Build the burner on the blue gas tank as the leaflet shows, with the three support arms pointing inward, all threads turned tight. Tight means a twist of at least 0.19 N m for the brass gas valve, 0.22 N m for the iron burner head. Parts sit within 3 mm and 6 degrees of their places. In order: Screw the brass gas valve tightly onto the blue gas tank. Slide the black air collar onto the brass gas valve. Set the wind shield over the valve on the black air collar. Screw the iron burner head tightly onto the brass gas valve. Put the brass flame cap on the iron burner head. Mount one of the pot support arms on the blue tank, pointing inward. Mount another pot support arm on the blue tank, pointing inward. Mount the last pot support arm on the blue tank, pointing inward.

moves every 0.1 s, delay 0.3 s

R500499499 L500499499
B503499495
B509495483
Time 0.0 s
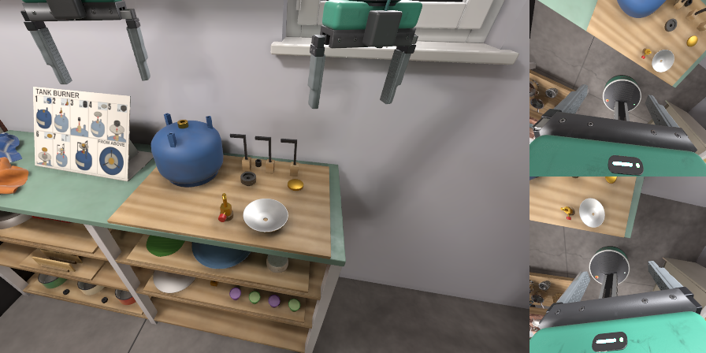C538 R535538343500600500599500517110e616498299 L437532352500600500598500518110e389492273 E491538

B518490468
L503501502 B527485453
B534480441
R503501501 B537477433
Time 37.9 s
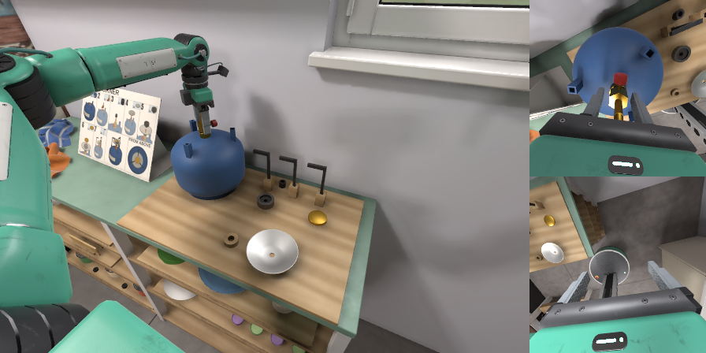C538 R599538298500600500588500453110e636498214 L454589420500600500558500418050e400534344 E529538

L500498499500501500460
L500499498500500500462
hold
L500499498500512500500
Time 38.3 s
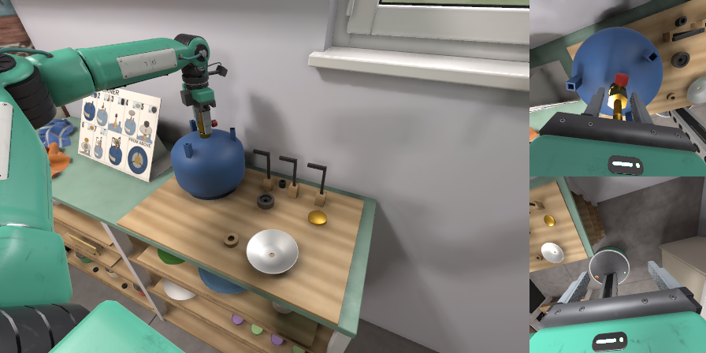C538 R599538298500600500588500453110e636498214 L454589420500600499561500421029e400534344 E529538

L500499499500533500500
L500499499500548500500e502502501
L500499499500552500500
L500499498500553500500
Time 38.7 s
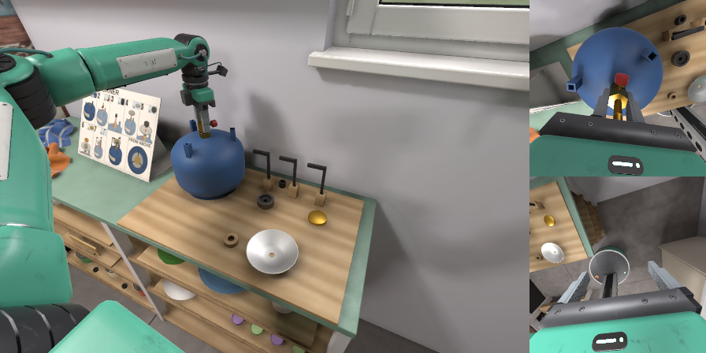C538 R599538298500600500588500453110e636498214 L454589420500600499556500417029e400534344 E529538

L500499498500552499500
L500499498500552499500e502501502
L500499498500553499500
L500499498500553500500
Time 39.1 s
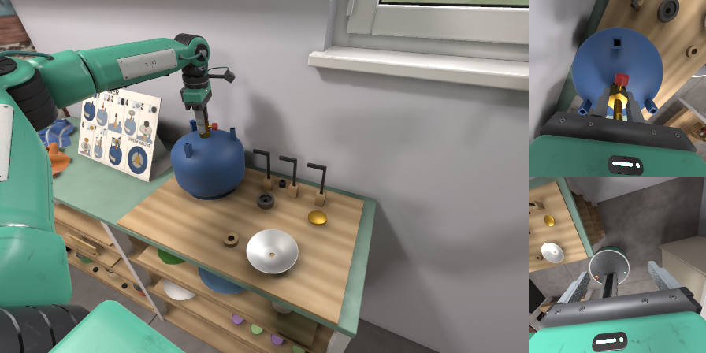C538 R599538298500600500588500453110e636498214 L454589420499600500485500401029e400536344 E529538

L500499498500552500500
L500499498499553500500
L500499498499553500500e503502502
L500499498499553500500
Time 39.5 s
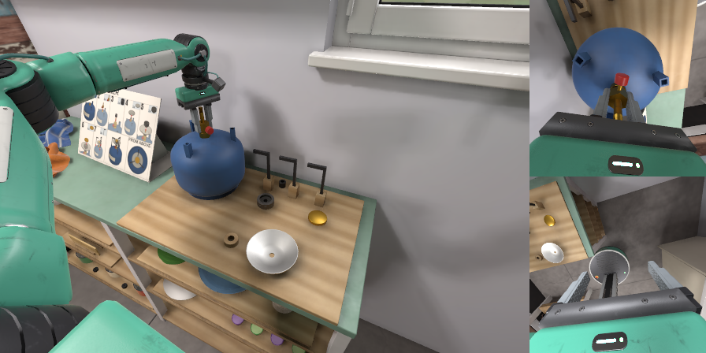C538 R599538298500600500588500453110e636498214 L454589420500600500420500441029e399537344 E529538

L500499498499553500500
L500499498499553500500
L500499498499552500500e503501502
L500499498499541500500
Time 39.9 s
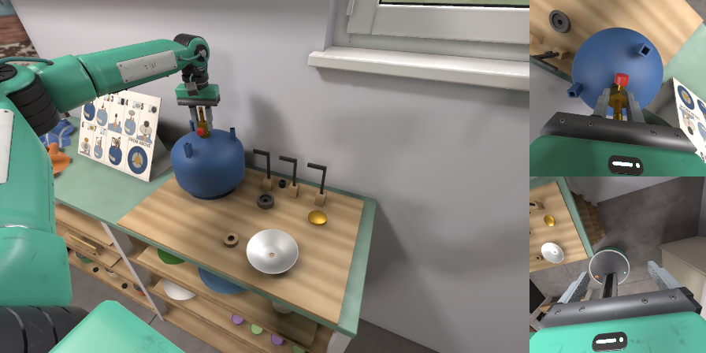C538 R599538298500600500588500453110e636498214 L454589420500600500401500515029e399538345 E529538

L500499498500520500500
hold
hold
L500499498500500500527
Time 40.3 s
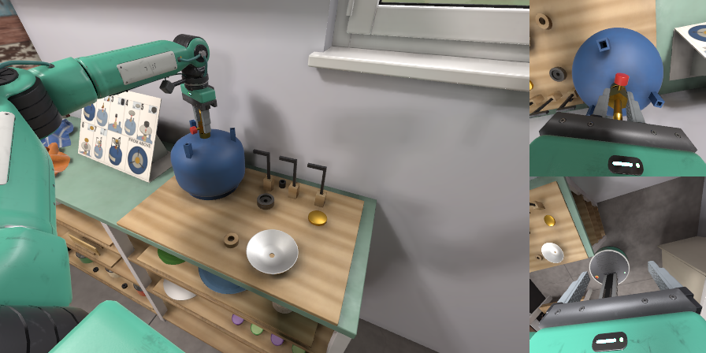C538 R599538298500600500588500453110e636498214 L454589420500600500435500576029e399540345 E529538

hold
hold
hold
L500499499500497500540
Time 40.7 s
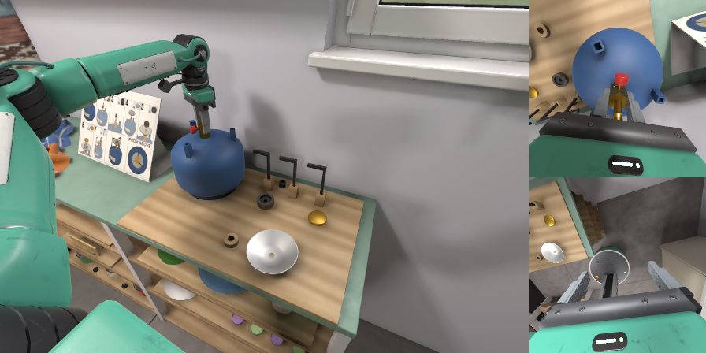C538 R599538298500600500588500453110e636498214 L454589420500600500439500579039e399540345 E529538

L500498499500481500540
L500498499500463500523
L501498499500451500500e505496502
L501499498500447500500
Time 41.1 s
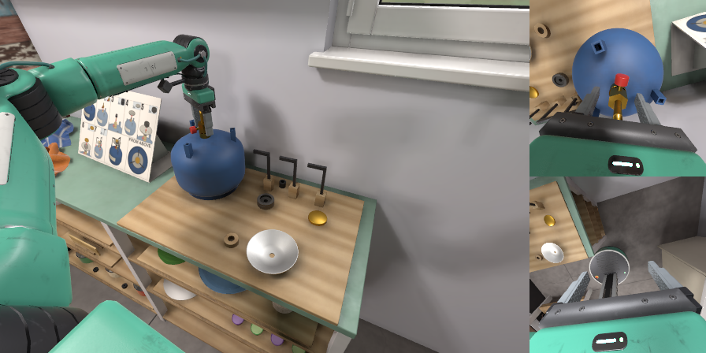C538 R599538298500600500588500453110e636498214 L454589420500600500438500578077e399540345 E529538

L501499498500446501500
L500498499500445501500e504496501
L500498499500445500500
L500499498501445500500
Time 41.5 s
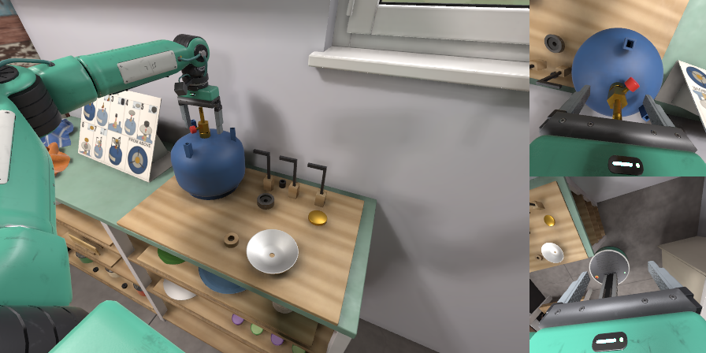C538 R599538298500600500588500453110e636498214 L454589420500600500403500524100e399539345 E529538

L500499498500445501500e503496500
L500498499500446500500
L500498499500446500500
L500499498500445500478e504495501
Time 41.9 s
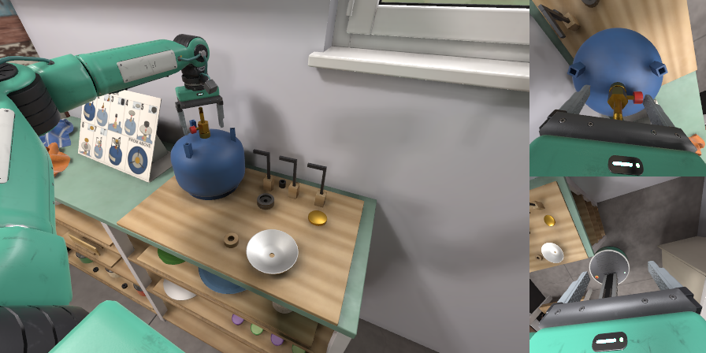C538 R599538298500600500588500453110e636498214 L454589420500600500416500445100e399538345 E529538

L500499498500445501500
L500498499500446501462
L500498499500448500500
L501499498501455500500
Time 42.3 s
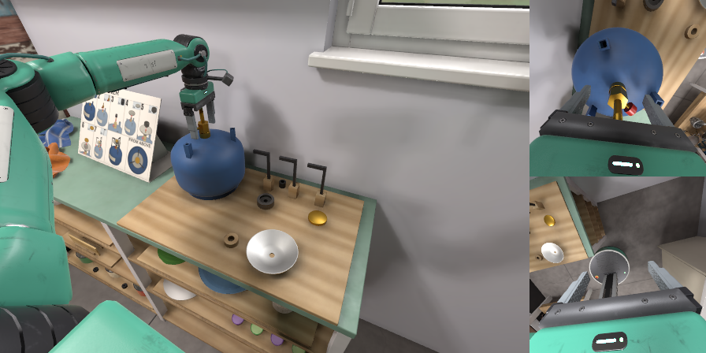C538 R599538298500600500588500453110e636498214 L454589420500600499482500402088e400536344 E529538

L501499498500473500500
L500499498500490500500
hold
L500499499500500500460
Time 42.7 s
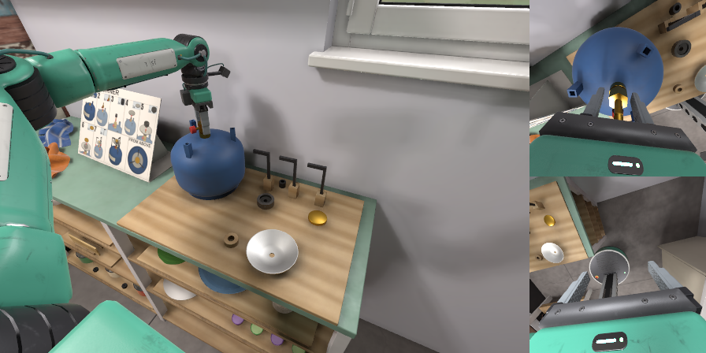C538 R599538298500600500588500453110e636498214 L454589420500600500554500416050e400535344 E529538

L500498499500500500460
L500498498500500500460
L500499499500500500471
L500499499500504500500
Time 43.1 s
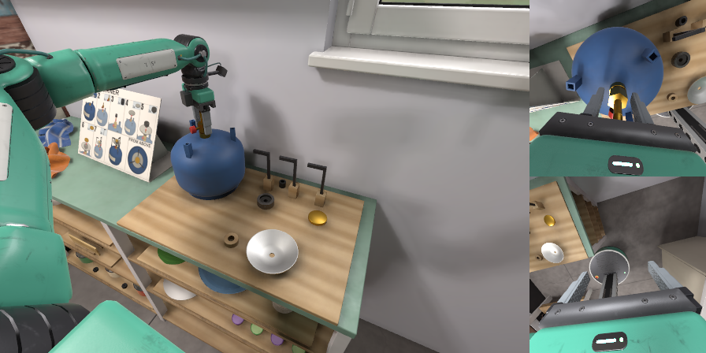C538 R599538298500600500588500453110e636498214 L454589420500600500561500421049e400535344 E529538

L500499499500520500500e503499501
L500499499500538500500
L500499499500547500500
L500499499500548500500
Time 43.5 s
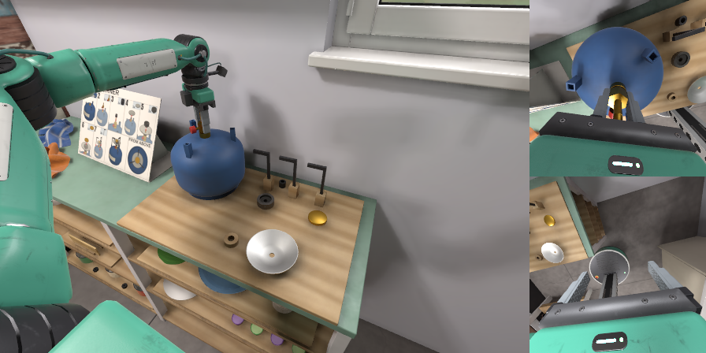C538 R599538298500600500588500453110e636498214 L454589420500600500557500418029e400535344 E529538

L500499498500547500500
L500499498500547500500e502500501
L500499498500548500500
L500499498500549500500
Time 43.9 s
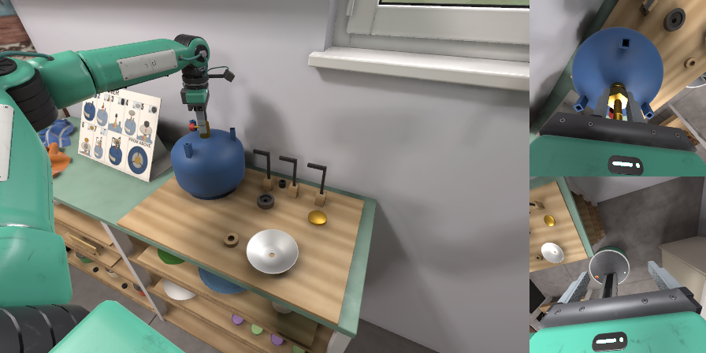C538 R599538298500600500588500453110e636498214 L454589420500600500501500400029e400536344 E529538

L500499498500548500500
L500499498499548500500
L500499498499548500500e503501502
L500499498499548500500
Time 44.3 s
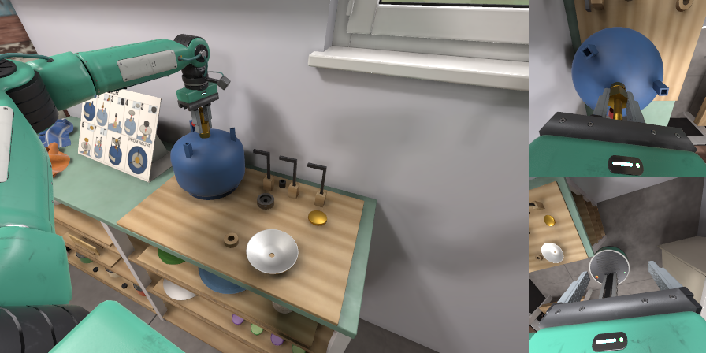C538 R599538298500600500588500453110e636498214 L454589420499600500436500424029e399537344 E529538

L500499498499548500500
L500499498499546500500
L500499498499538500500
L500499498500527500500
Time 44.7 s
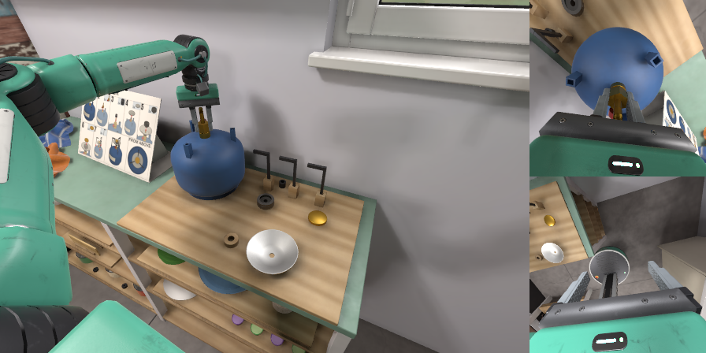C538 R599538298500600500588500453110e636498214 L454590420500600500400500494029e399539345 E529538

L500499498500515500500
hold
hold
L500499499500503500526
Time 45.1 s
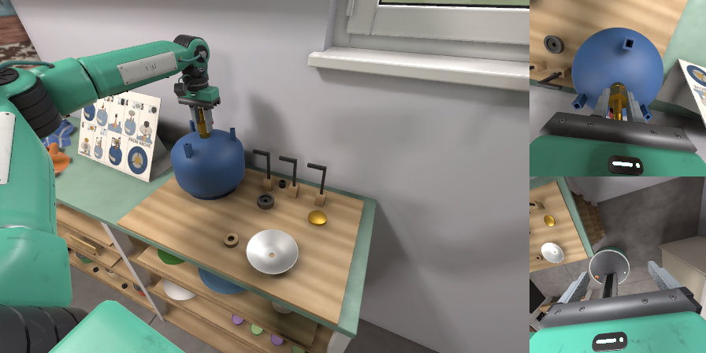C538 R599538298500600500588500453110e636498214 L454590420500600500408500539030e399540345 E529538

hold
hold
hold
hold
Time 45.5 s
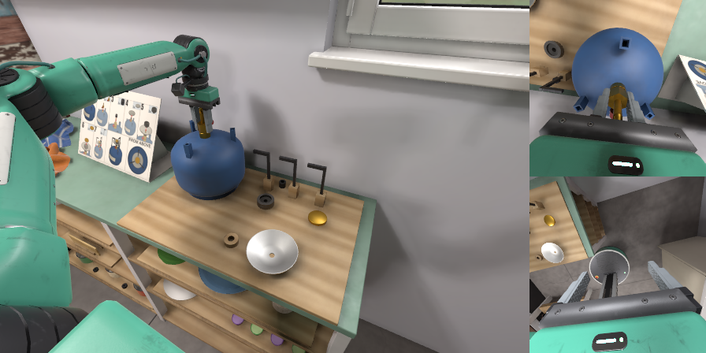C538 R599538298500600500588500453110e636498214 L454590420500600500409500542035e399540345 E529538

hold
L500498498
L500496498
L500484499500504500500e505491500
L501470499500509500500
L502460498500513500500
